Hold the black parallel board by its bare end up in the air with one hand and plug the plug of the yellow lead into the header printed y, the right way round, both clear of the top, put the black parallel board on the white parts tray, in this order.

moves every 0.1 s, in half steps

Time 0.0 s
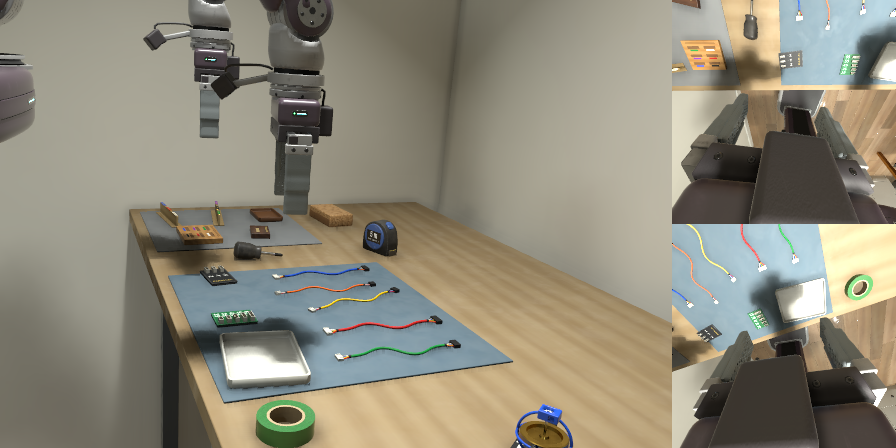C515 R488549451500600500519500402094e444443427 L450537515499600500518500402094e412423503

R498498499 L498498499
L500512496500508500500
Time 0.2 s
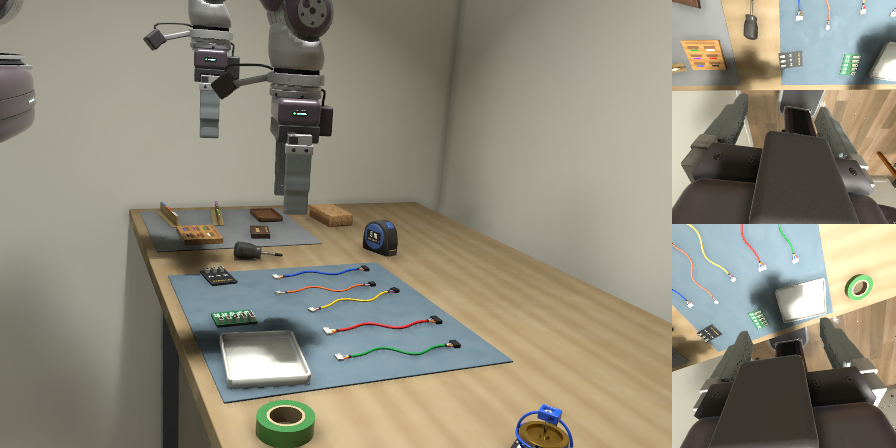C515 R488549451500600500519500402094e444443427 L450537515499600500518500402094e412423503

L504532491500520500500
L508550486500534500500
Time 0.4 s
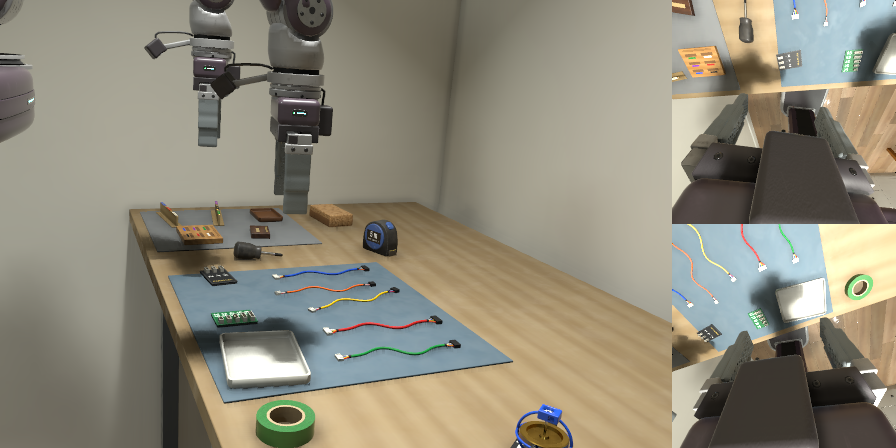C515 R488549451500600500519500402094e444443427 L450541514499600500511500401094e414425504

L511560485501546498500
L510560487501552498500
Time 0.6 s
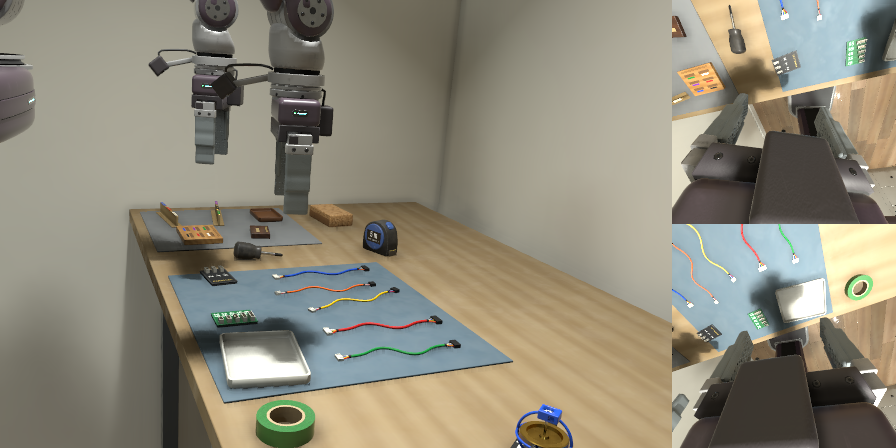C515 R488549451500600500519500402094e444443427 L452549513499600500490500401094e419429504

L508556486501554498500
L506552487500556500500
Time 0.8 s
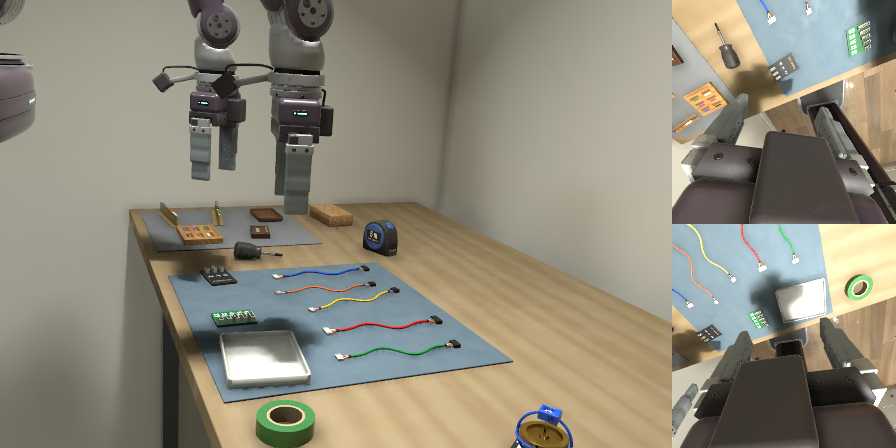C515 R488549451500600500519500402094e444443427 L453553512499600500475500403094e423433504

L506552487498556499500
L507552490499556497500
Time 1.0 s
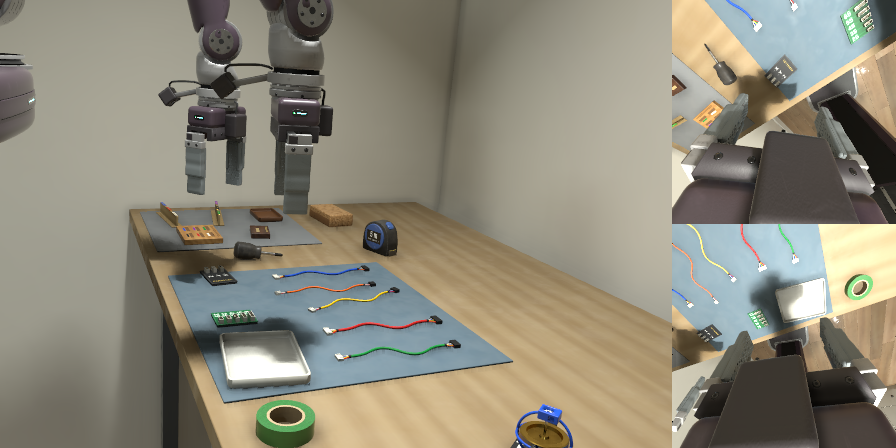C515 R488549451500600500519500402094e444443427 L454561510499600500451499413094e427438504

L507554490501554498468
L506558492501554498500
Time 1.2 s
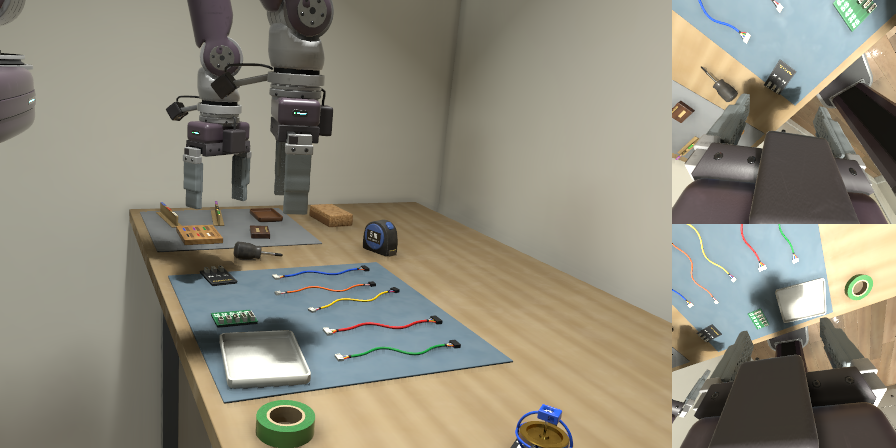C515 R488549451500600500519500402094e444443427 L455567509499600500434499425074e431442504

L503562493501554498500
L501564494501548498500
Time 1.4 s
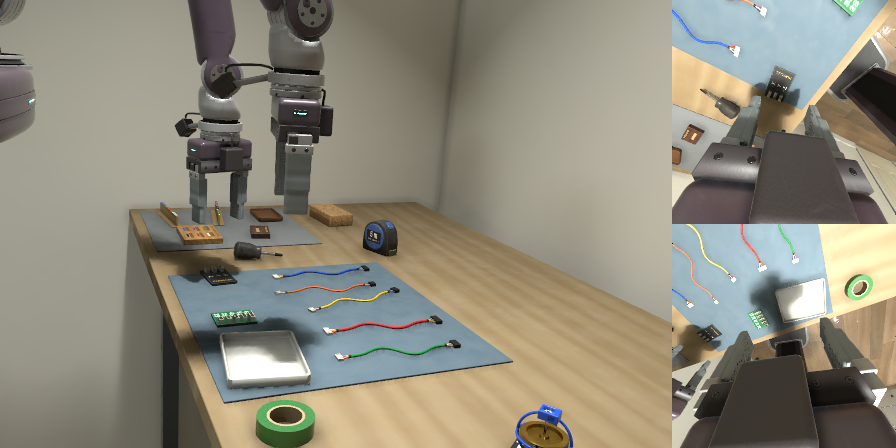C515 R488549451500600500519500402094e444443427 L455572509499600500424499435062e434448504

L500564496501538498500
L498554499501522498500
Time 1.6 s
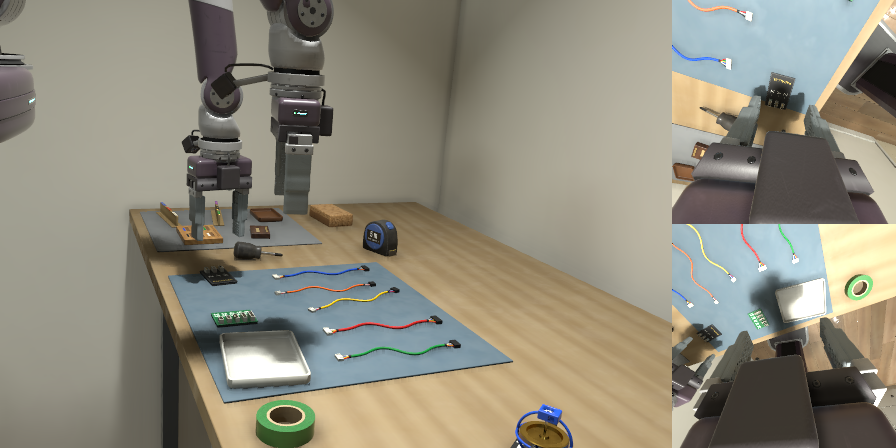C515 R488549451500600500519500402094e444443427 L455581509499600500414499449062e438454505

L498540499
L498522499499502497500
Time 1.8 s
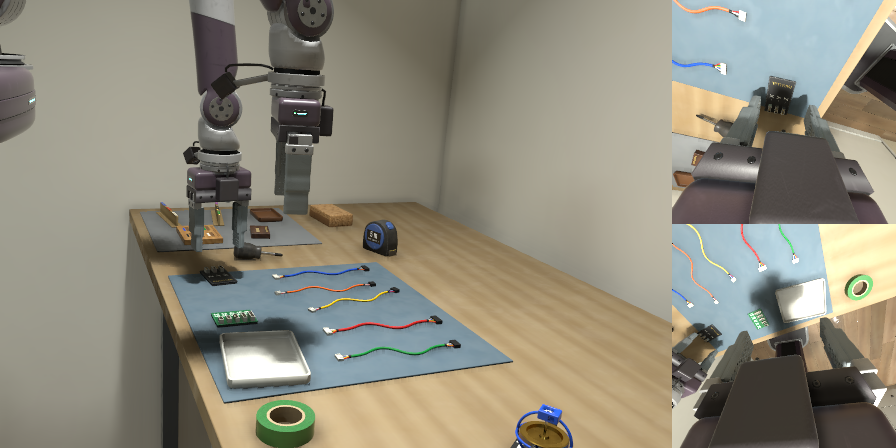C515 R488549451500600500519500402094e444443427 L455585509500600500413500451062e439459505

L498508499
L498500499500500500500
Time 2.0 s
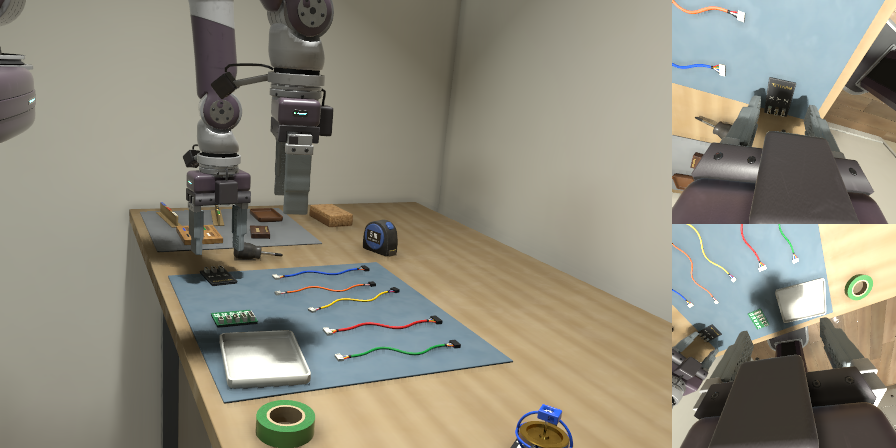C515 R488549451500600500519500402094e444443427 L455585509500600500413500451062e440460505

hold
hold
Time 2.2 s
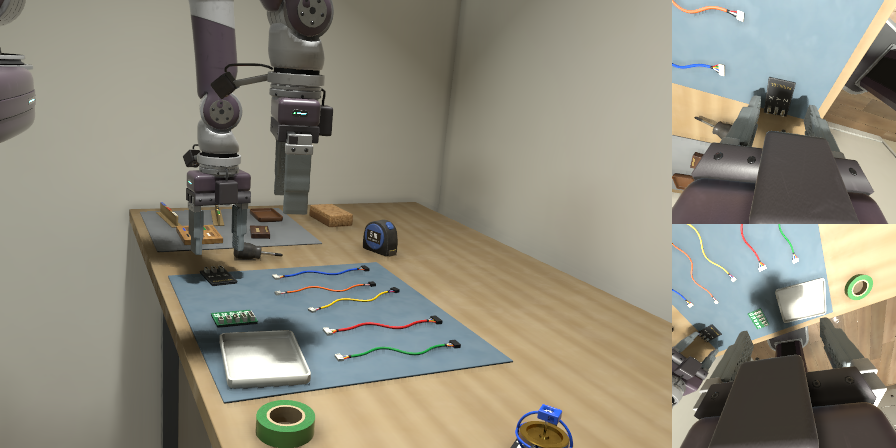C515 R488549451500600500519500402094e444443427 L455585509500600500413500451062e440460505

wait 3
L498496499
hold
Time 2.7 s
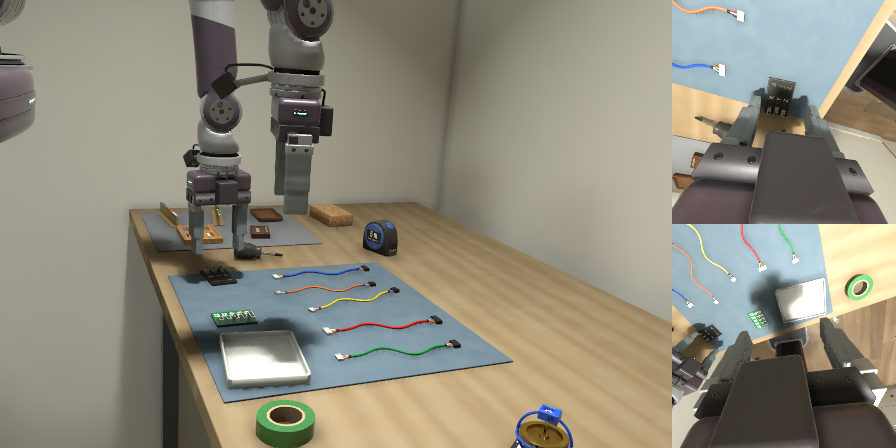C515 R488549451500600500519500402094e444443427 L455585509500600500413500451062e440460505

hold
L498500499
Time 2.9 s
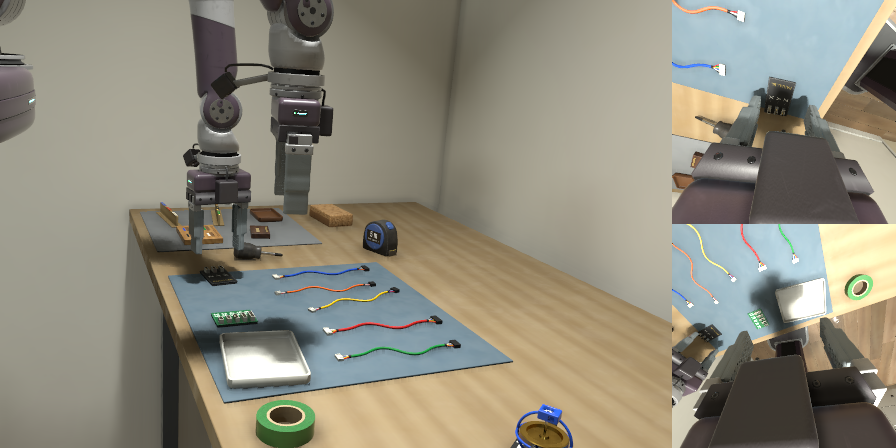C515 R488549451500600500519500402094e444443427 L455585509500600500413500451062e440460505

L501512498500502500500
L505528498502504501500
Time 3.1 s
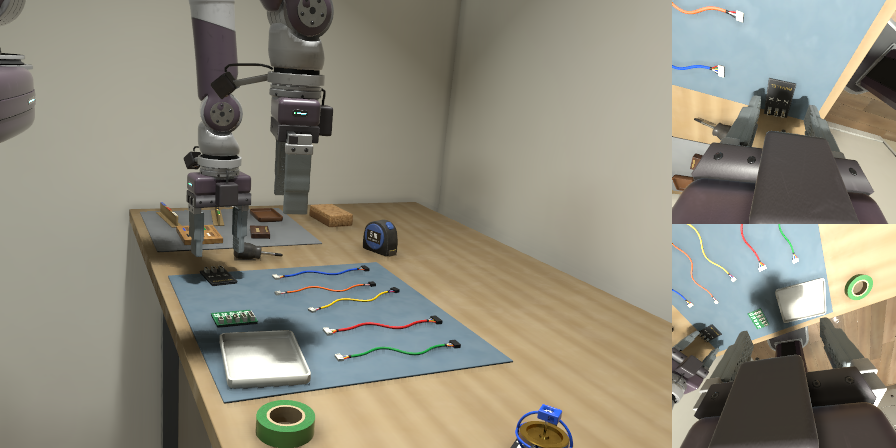C515 R488549451500600500519500402094e444443427 L456587509500600500412500452062e440461505

L507538499502504501500
L504540500
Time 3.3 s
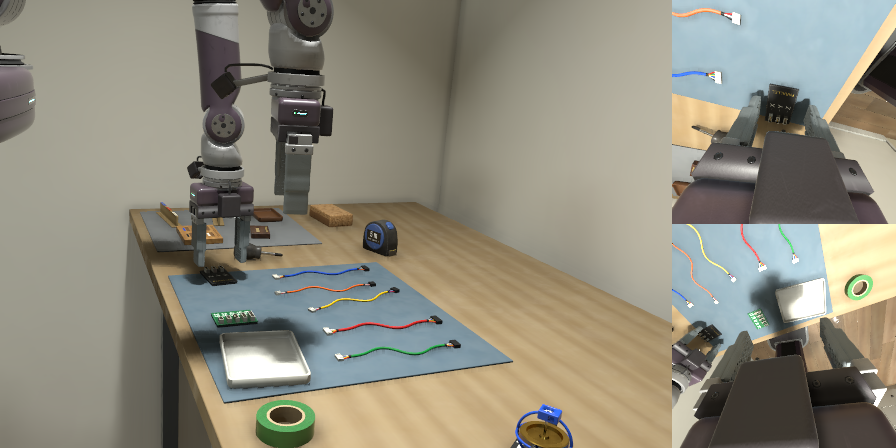C515 R488549451500600500519500402094e444443427 L457592509499600500412499453062e442465505

L502538501500502500500
L498532499
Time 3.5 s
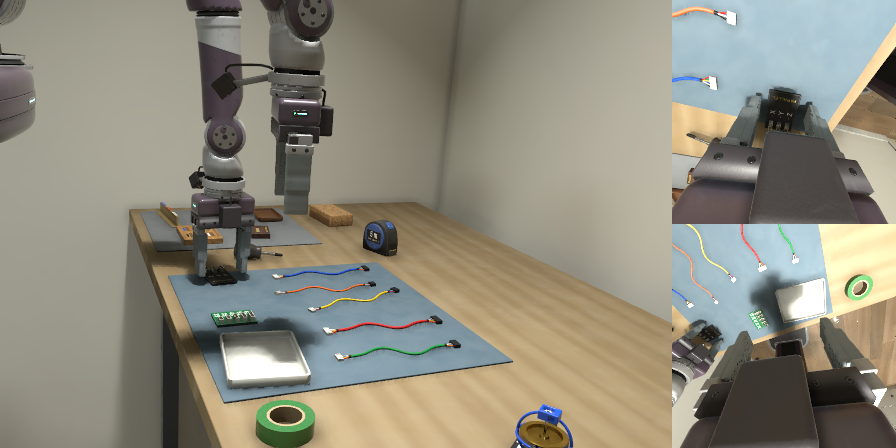C515 R488549451500600500519500402094e444443427 L457596509499600500411499454062e443469505

L498522499
L498514499
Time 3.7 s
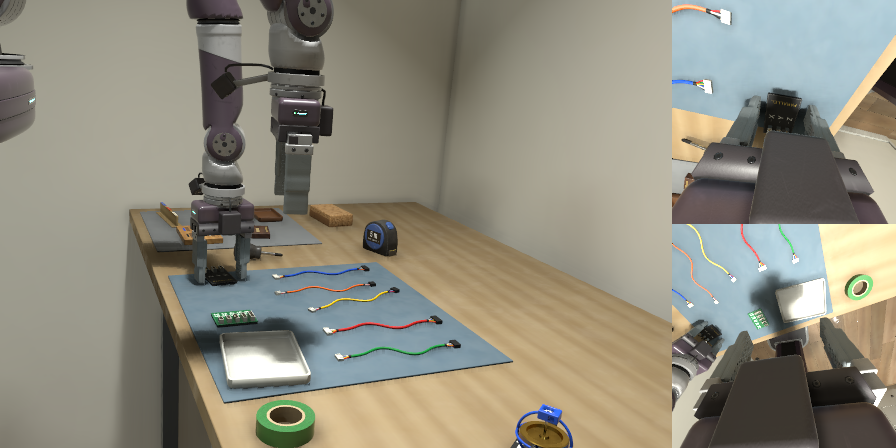C515 R488549451500600500519500402094e444443427 L457598509499600500411499454062e444472505

L498506499
L498502499
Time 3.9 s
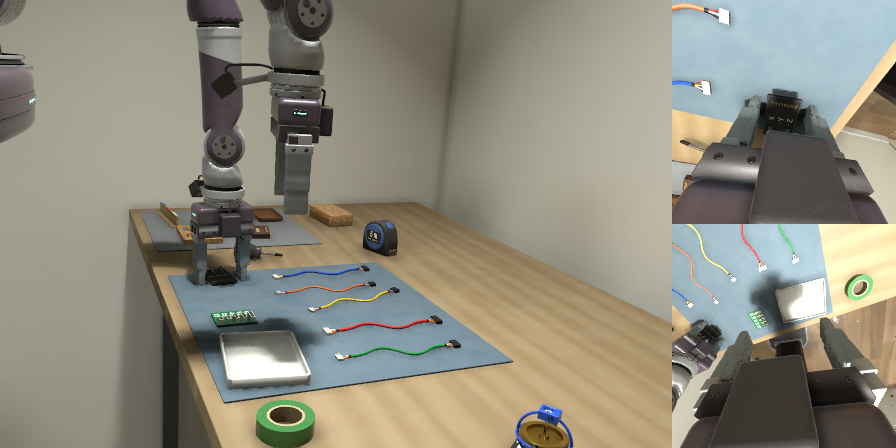C515 R488549451500600500519500402094e444443427 L457599509499600500411499454062e444473505

hold
hold
L498498499500500500460
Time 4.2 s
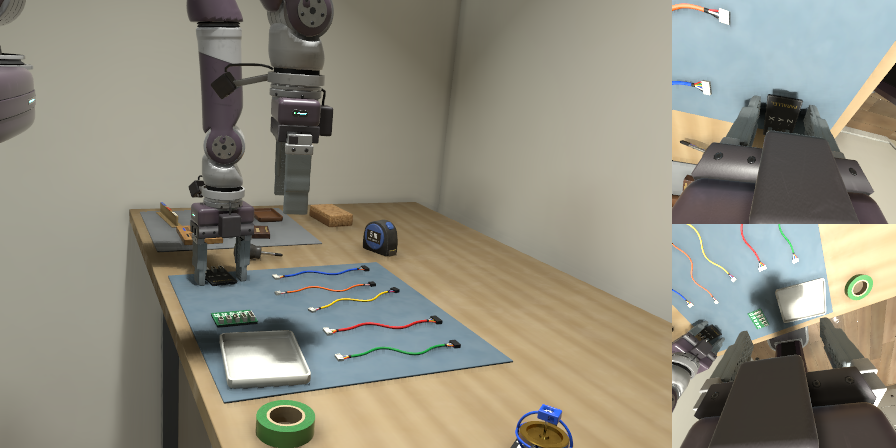C515 R488549451500600500519500402094e444443427 L457599509499600500411499454062e444473505

L498498499500500500460
L498498499500500500460
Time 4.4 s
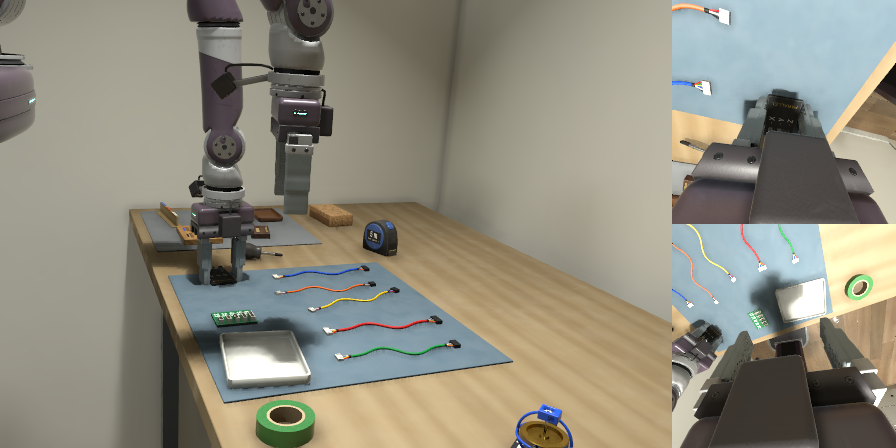C515 R488549451500600500519500402094e444443427 L457599509499600500411499454044e444473506

L498498499500500500490
L498498499501500498490
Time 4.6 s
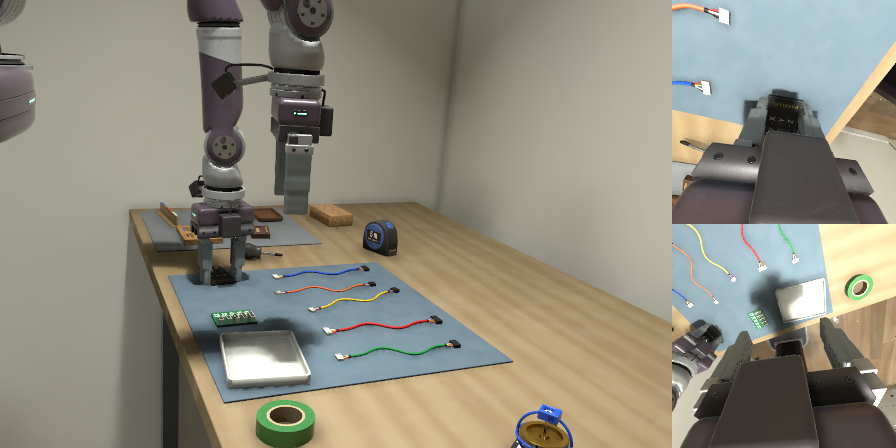C515 R488549451500600500519500402094e444443427 L457599509499600500411499454044e444473506

L498498499501500498490
L499498497500500500500
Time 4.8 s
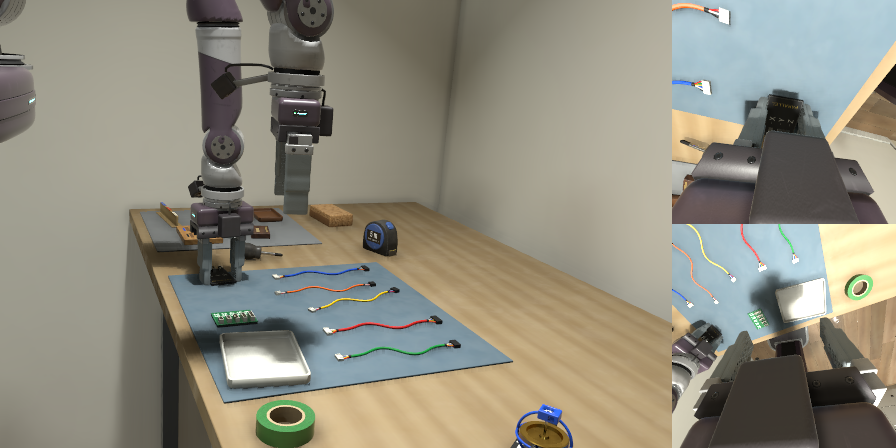C515 R488549451500600500519500402094e444443427 L457599509500600501411500454044e444473505

hold
hold
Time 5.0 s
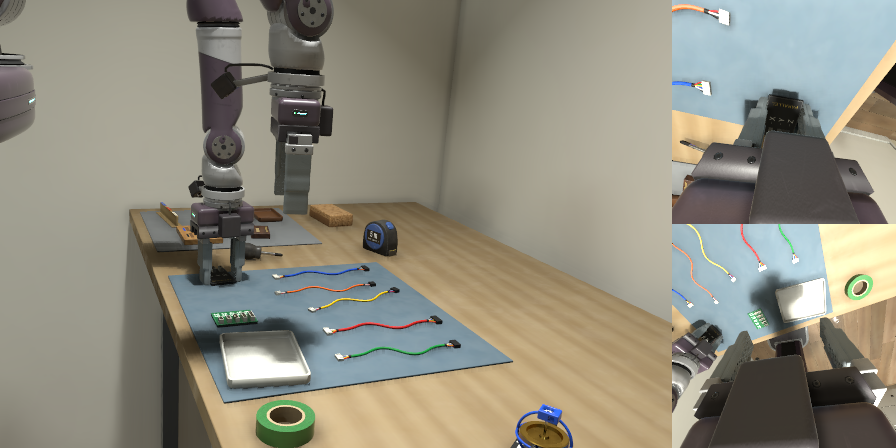C515 R488549451500600500519500402094e444443427 L457599509499600500411499454044e444473505

hold
hold
R491494485505500498460 L498474499
